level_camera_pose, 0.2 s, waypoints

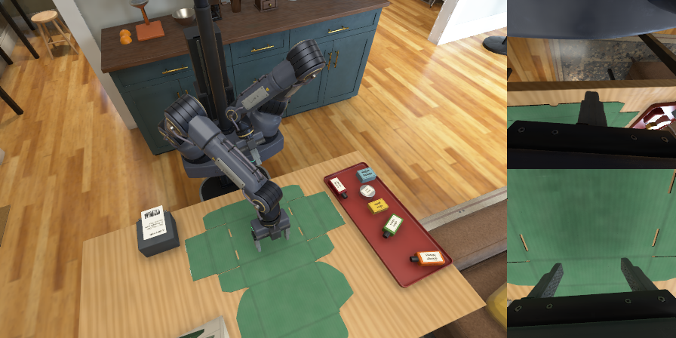R 10 843 358, 6 99 -16, 92 1 38, 90. L -33 836 695, 31 87 -37, 92 -17 37, 0. Base. Camera 901, -5 78 62, 100 6 0
R502711340506599484592501538090 L492709424531587463592483537000 B500500500

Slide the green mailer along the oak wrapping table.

R503713339506599484592501538090 L489711423532587461591483537001
